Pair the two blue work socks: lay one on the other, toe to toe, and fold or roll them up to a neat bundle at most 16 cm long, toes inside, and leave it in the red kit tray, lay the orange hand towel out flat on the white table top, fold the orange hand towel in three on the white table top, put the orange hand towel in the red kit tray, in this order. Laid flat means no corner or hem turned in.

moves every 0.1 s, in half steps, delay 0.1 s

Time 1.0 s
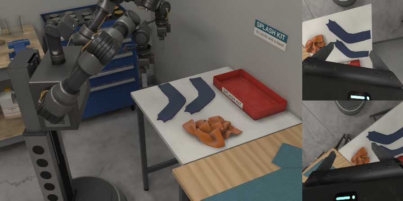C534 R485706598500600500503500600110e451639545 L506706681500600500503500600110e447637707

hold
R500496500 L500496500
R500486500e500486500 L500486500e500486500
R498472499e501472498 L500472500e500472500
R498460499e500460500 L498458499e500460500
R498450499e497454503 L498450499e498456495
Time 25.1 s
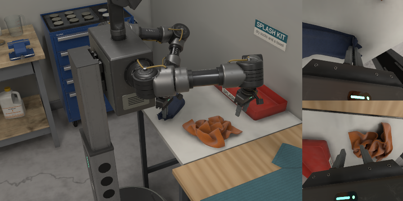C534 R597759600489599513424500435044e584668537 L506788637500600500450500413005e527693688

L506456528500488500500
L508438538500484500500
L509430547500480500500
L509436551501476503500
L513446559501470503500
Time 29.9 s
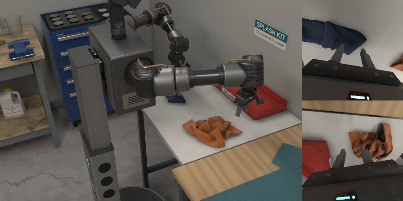C534 R598759599489598513424500435044e584667537 L525775676501600500541499409051e506677725

L503504493500500500500
hold
hold
L499510502
L498520504
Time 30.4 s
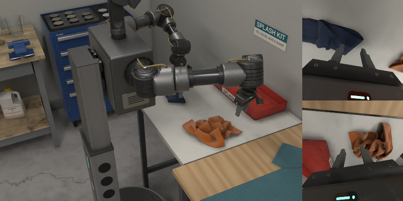C534 R597759600489599513424500435044e584667537 L526776672500600500542500409051e509677723

L498528504
L499532502
L500534500
L498530499
L500524500
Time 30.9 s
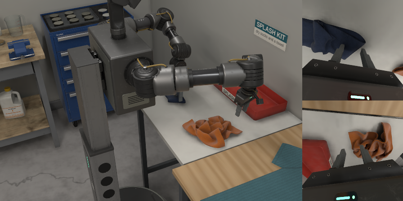C534 R597759600489599513424500435044e584667537 L526784673500600500542500409051e508683722

L498518499
L500510500
hold
hold
hold
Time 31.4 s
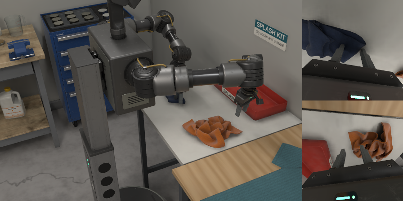C534 R597759599489599513424500435044e584667537 L526787673500600500541500409051e508686722

L499504502500500500490
L498504499500500500490
L498504499500500500490
L500504500498500499490
L500504500498500499490
L500504500498500499490
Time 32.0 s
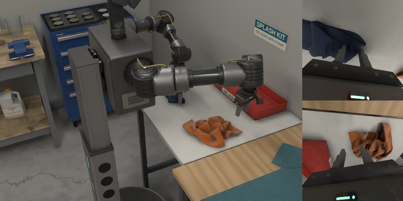C534 R597759600489599513424500435044e584667537 L526787673500600501542501409032e508686722

L501504498498500499490
L501504498498500499490
L499504497499500502490
L498504499499500502490
L500504500500500500494
